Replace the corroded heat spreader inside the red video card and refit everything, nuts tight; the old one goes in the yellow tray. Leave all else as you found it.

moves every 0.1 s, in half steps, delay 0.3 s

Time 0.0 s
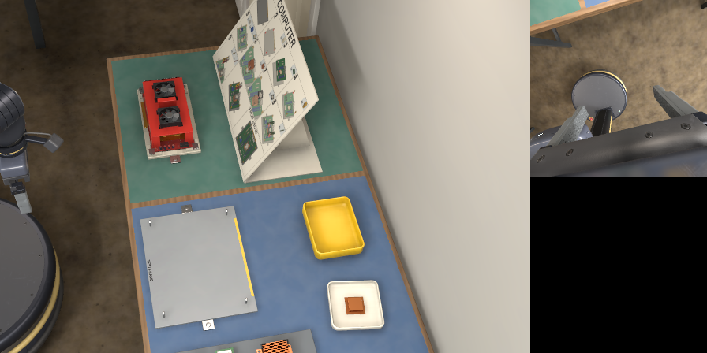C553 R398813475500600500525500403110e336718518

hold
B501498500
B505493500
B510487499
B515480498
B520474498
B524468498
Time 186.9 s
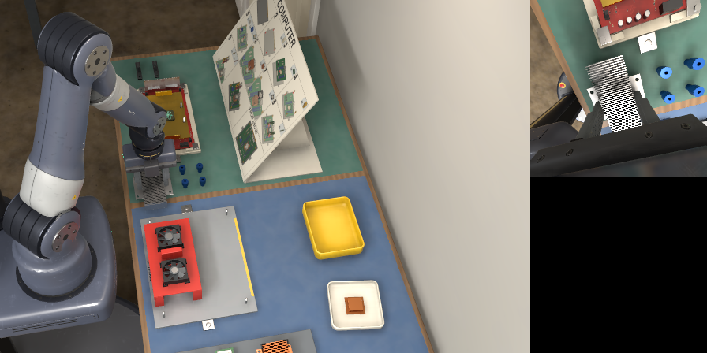C553 R457858511500600500598500521049e436723482

hold
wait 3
R498498499500500500513
hold
R501500498
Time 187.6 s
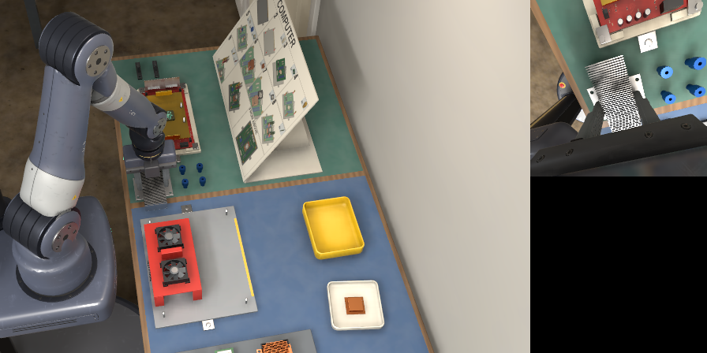C553 R457858511500600500598500521049e436723482

R501500498
hold
hold
R501498498
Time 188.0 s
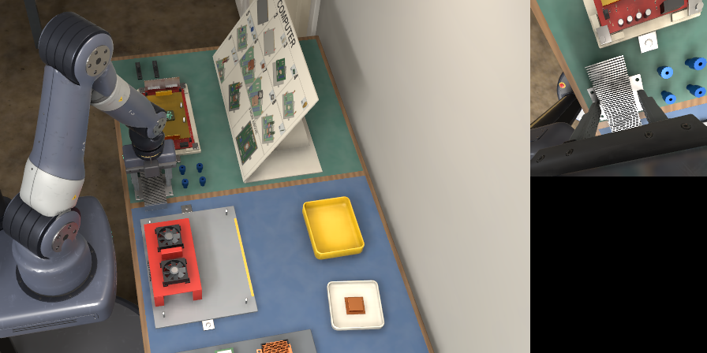C553 R457858511500600500598500521062e436723482

R501488498
R501476498
R499454498
R498440506500500500490
R499454541
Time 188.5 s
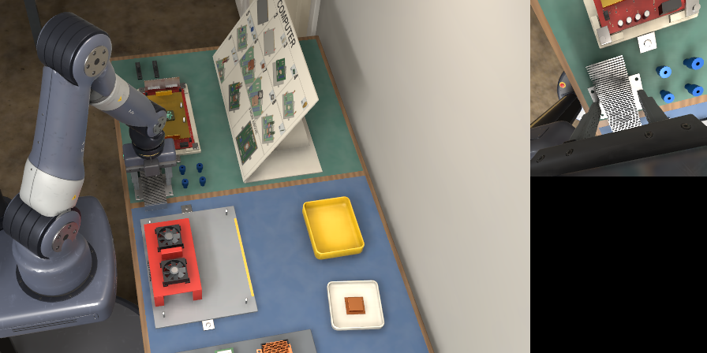C553 R457856511500600500598500521062e435722481

R501478579
R502492600
R501498604
R501500604
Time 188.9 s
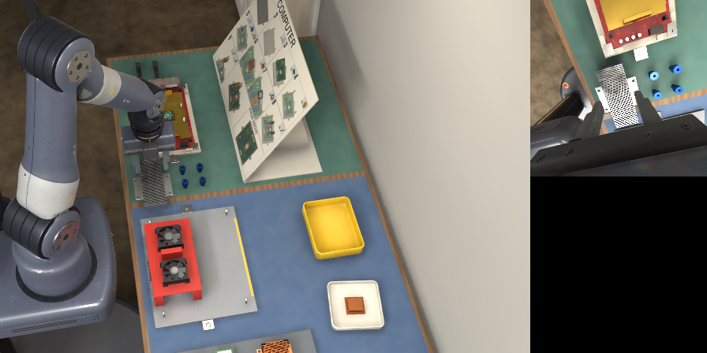C553 R457846518501600500598499521052e430719475

R501500604
R501500604
R501500604
R501498604502500501500
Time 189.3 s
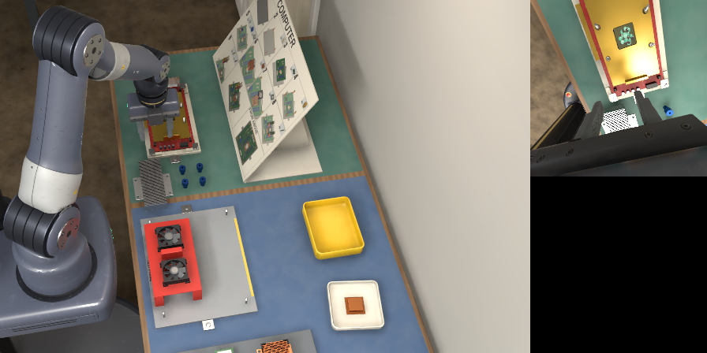C553 R457846541500600499598500521052e432724488

R501500602
R501504596
R500512585
R500526552
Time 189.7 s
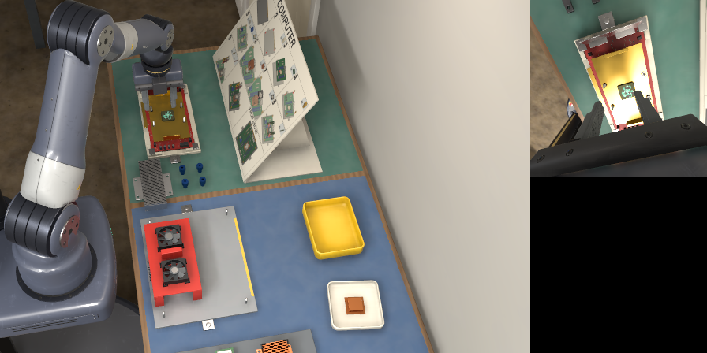C553 R458846564500600499598500521052e434733502

R502538517
R500532500
R499522498
hold
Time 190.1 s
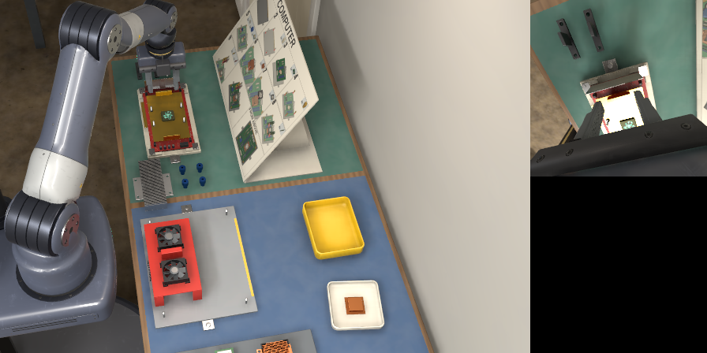C553 R458851580500600499598500521052e435743513

hold
R501498498
R501498498500500500476
hold
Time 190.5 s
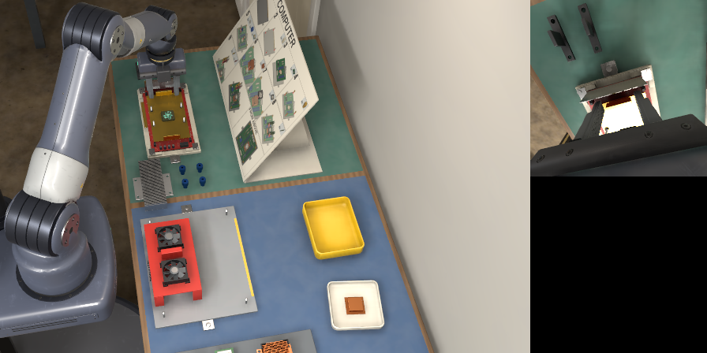C553 R458855580500600500598500521052e436746515

hold
hold
hold
hold
hold
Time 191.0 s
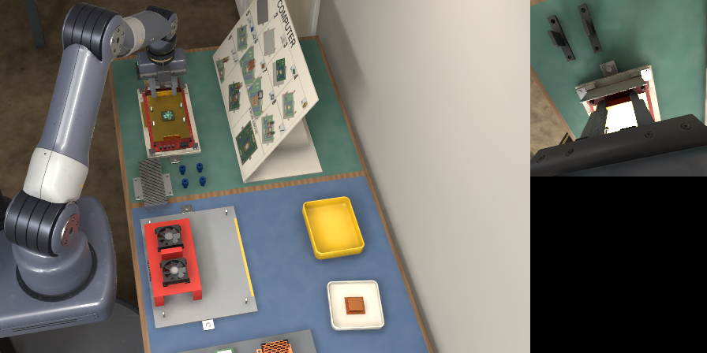C553 R458855580500600500598500521039e436746515

hold
R499488498
R499476496
R503458490
R510448480
R526460449
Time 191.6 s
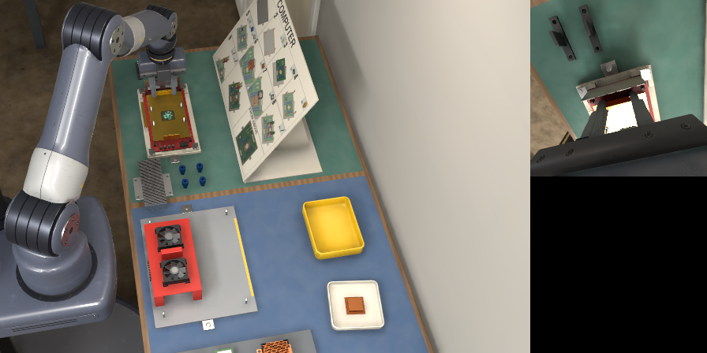C553 R458853580500600500598500521039e435745515

R541484420
R544496406
R545498404
R547498405
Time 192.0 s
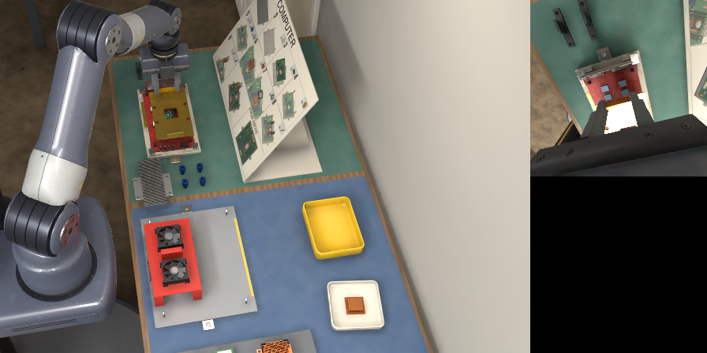C553 R462845572500600500598500521039e436739509

R546498407
R546498407
R546498407
R544498406
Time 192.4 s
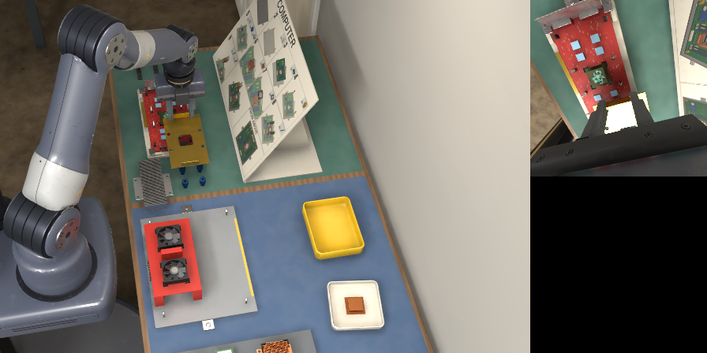C553 R472845551500600500598500521039e439732497

R544498406
R547498405
R545498404
R538498405
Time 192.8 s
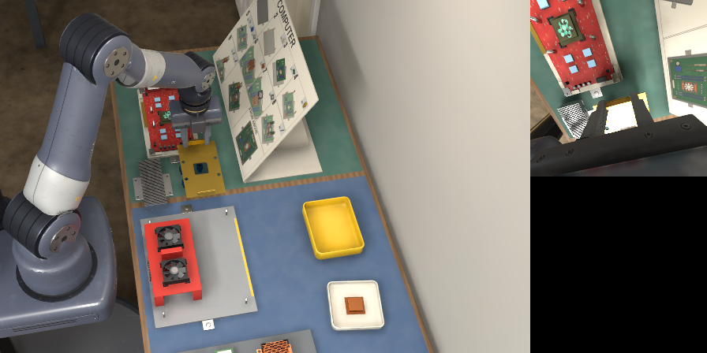C553 R482845531500600500598500521039e443727486

R531498401
R524498399
R514500396
R507500398
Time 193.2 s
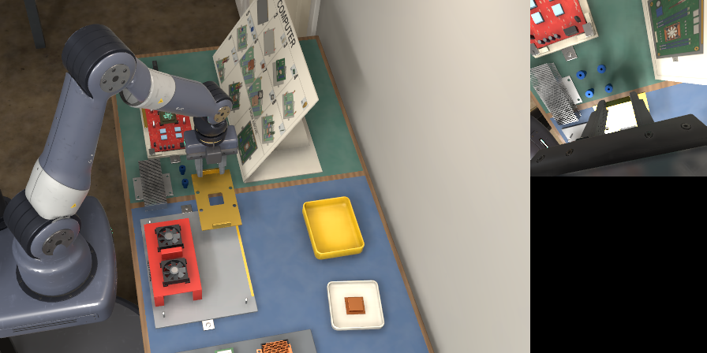C553 R491845510500600500598500521039e446724476

R505506406
R503528437
R500548469
R498546491
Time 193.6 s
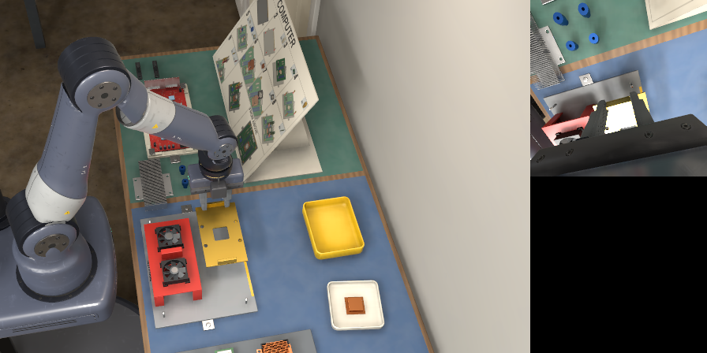C553 R494845487500600500598500521039e445721466

R501530498
R500512500
hold
hold
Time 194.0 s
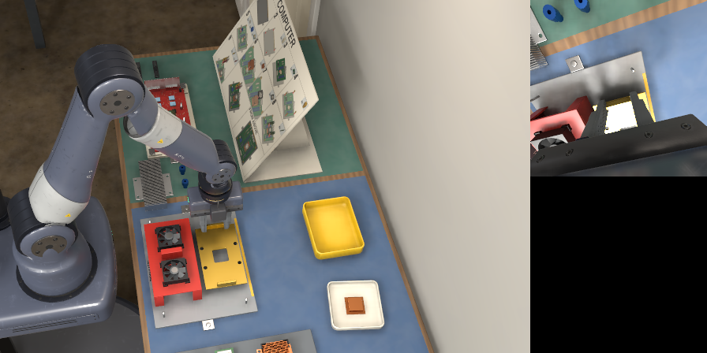C553 R494854481500600500598500521039e451724465

hold
R501500498
R501502498
R500506500
R500508500
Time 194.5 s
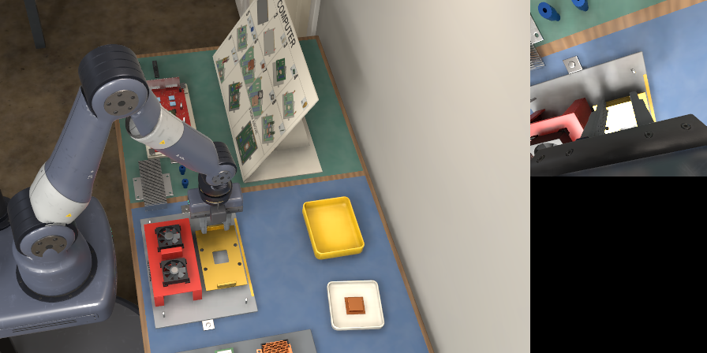C553 R494855481500600500598500521039e453724465

R499508498
R499508498
R498506499
R500504500502500501500
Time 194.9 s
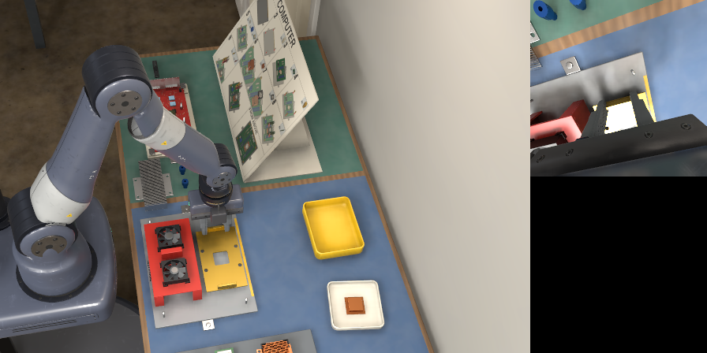C553 R494857481500600500598500521039e454725466

R500498500500500500500
hold
hold
R499500498
hold
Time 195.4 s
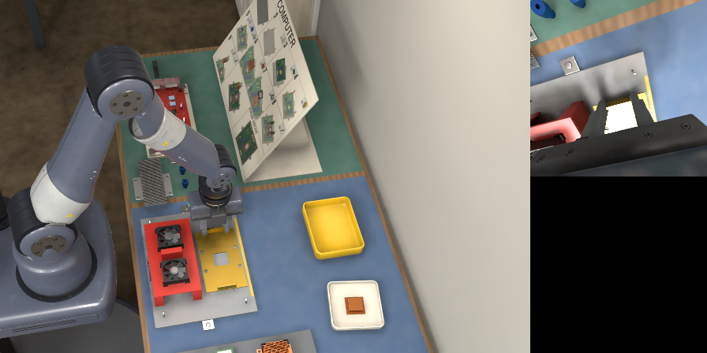C553 R494858481500600499598500521039e455726466

hold
R501500498502500501513
hold
hold
R498498499
